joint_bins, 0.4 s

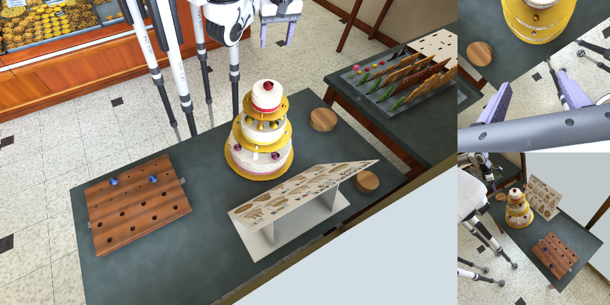R joints -92 105 42 142 42 103 -26, 431 47 411, 1 1 -100, -60 -80 -1, 70. Torso joints 686. Base. Camera 844 -515 825, -42 35 -84, 67 74 -3

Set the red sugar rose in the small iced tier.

done
